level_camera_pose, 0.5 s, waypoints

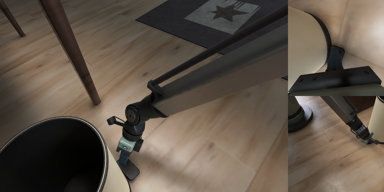R -132 650 237, -35 87 -35, 26 45 85, 0. Camera 681, -6 77 64, 100 8 0
R467662309465587465526545585000

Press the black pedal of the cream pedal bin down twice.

R468650310465587465526545585000
